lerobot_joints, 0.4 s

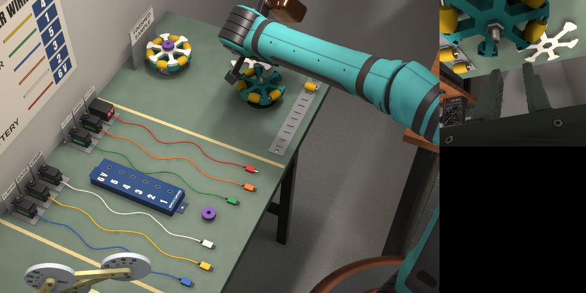R joints 7 -8 112 -35 66 81, 598 -179 94, 13 -54 -83, 97 25 -1, 25. Camera -41 738 1164, 41 -47 -78, -78 -63 -2
{"j1.pos": 6.5, "j2.pos": -7.6, "j3.pos": 112.2, "j4.pos": -35.0, "j5.pos": 66.4, "j6.pos": 80.9, "grip.pos": 22}

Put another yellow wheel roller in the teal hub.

{"j1.pos": 16.7, "j2.pos": -16.6, "j3.pos": 121.1, "j4.pos": -18.5, "j5.pos": 44.5, "j6.pos": 32.8, "grip.pos": 22}
